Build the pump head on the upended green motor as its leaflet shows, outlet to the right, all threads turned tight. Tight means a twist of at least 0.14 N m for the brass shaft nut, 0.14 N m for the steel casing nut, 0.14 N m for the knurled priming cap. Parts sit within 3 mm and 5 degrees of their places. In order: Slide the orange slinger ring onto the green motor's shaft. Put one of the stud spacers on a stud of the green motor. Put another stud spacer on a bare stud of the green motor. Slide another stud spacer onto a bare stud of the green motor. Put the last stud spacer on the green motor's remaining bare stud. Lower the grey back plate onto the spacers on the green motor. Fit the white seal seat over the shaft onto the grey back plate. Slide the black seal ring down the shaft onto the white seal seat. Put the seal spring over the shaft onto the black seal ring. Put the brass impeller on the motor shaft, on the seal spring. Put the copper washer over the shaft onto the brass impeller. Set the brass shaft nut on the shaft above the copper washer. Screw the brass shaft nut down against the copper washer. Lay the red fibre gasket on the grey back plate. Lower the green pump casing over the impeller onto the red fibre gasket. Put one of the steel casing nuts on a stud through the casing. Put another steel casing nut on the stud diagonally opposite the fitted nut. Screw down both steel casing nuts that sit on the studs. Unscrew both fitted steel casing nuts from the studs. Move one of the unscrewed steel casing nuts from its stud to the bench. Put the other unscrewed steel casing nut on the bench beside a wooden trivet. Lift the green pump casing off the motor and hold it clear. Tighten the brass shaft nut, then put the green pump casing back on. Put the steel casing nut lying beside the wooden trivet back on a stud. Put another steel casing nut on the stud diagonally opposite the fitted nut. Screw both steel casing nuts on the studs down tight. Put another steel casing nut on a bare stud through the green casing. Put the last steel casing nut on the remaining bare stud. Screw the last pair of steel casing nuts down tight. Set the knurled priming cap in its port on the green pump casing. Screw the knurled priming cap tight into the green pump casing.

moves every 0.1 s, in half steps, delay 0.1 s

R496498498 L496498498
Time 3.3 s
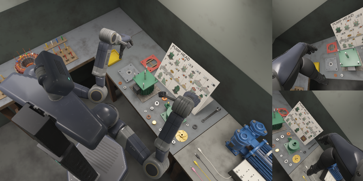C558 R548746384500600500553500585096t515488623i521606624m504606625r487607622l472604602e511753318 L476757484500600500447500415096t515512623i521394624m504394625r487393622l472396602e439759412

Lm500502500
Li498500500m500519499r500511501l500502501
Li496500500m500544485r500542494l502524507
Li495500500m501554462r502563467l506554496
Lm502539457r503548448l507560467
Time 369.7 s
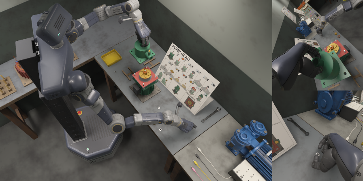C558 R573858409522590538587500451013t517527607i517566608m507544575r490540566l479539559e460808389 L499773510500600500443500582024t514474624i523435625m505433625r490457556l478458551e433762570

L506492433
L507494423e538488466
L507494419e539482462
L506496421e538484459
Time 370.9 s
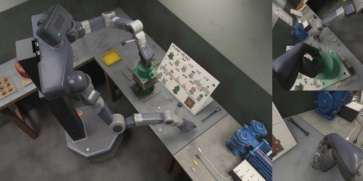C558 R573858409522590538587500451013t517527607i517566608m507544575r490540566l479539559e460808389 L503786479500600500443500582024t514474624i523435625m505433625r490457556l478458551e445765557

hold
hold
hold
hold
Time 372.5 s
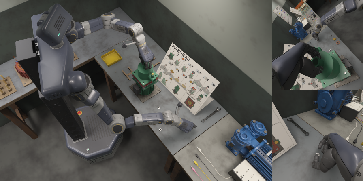C558 R573858409522590538587500450013t517527607i517566608m507544575r490540566l479539559e460808389 L504791480500600501443500582024t514474624i523435625m505433625r490457556l478458551e444768557

hold
hold
L498502504
L498512506
L497516507
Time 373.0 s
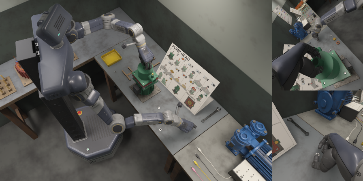C558 R573858409522590538587500451013t517527607i517566608m507544575r490540566l479539559e460808389 L504792480500600501443500582024t514474624i523435625m505433625r490457556l478458551e444769557

L498514506
L498506504
L498500504
hold
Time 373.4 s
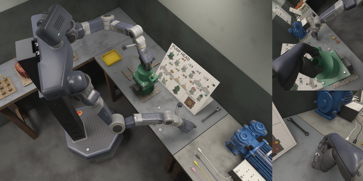C558 R573858409522590538587500451013t517527607i517566608m507544575r490540566l479539559e460808389 L503796481500600500443500582024t515474624i524436625m505433625r490457556l478458551e442771558

hold
L500504504t502482495i498507498m500510496
Lt499500500i500500501m500501500
Lt500501500i500499500m500499500
Lt500502500i500498500m500497500
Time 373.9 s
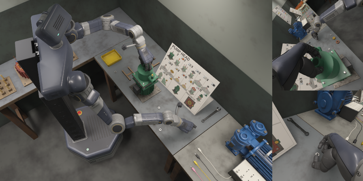C558 R573858409522590538587500450013t517527607i517566608m507544575r490540566l479539559e460808390 L504796481501600500443500582028t515476624i524434626m506432625r490457556l478458551e442772558

Lt500503500i500497500m500496500
Lt500507500i500492500m500492500r500501502l500501501
Lt500508499i500490499r500504504l501502505
Lt500507499i500489499r500501505l500501504
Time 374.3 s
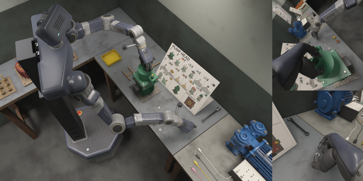C558 R573858409522590538587500451013t517527607i517566608m507544575r490540566l479539559e460808390 L504796481500600500443500582039t515481624i524428625m506426625r490457557l478459551e442772558

Lt500502500i500494500m501499500r500501503l501502504
Lt500499501i500500501r500499504l501501504
Li500503501l501501504
Lr500500503
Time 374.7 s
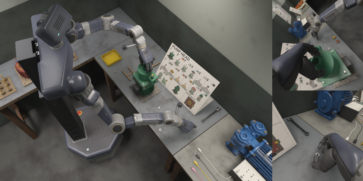C558 R573858409522590538587500451013t517527607i517566608m507544575r490540566l479539559e460808389 L504796481500600500443500582047t515484624i524421626m506424625r490459563l479461558e442772558

L493482501t500495500m500502500r500501503
L488454502t501490498i500504499m500504499r500501500l500499499e507472503
L470442505497498501500t500501500i500501500m500499501r500501501l500500501e498470514
L439456512495496507500t500504500i500499500l500500501e483486526
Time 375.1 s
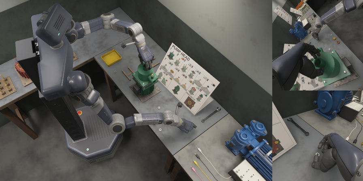C558 R573858409522590538587500450013t517527607i517566608m507544575r490540566l479539559e460808389 L502790481500600500443500582037t515478624i524425625m506426624r490460565l479461558e443769558

L414482519493492508500m500497501
L400508522493490508500
L407528533491490511500
L424542553488488514500e414558543
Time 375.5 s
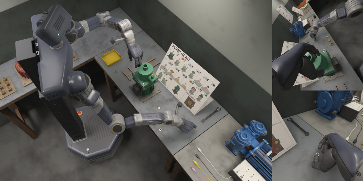C558 R573858409522590538587500451013t517527607i517566608m507544575r490540566l479539559e460808389 L484788485495600495438501578045t515483624i524423625m507423626r490460566l479461560e435771566

L451556567486486514500e402564534
L478570571487488512500e406566518
L495574554492492510500
L499570528495496507500
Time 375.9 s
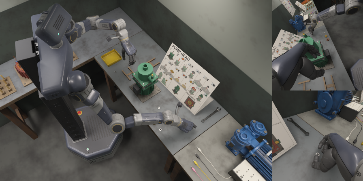C558 R573858409522590538587500451013t517527607i517566608m507544575r490540566l479539559e460808390 L475801498487598484430503572045t515483624i524423625m507423626r490460566l479461560e415785573

L499550508
L498522499
R498498499
hold
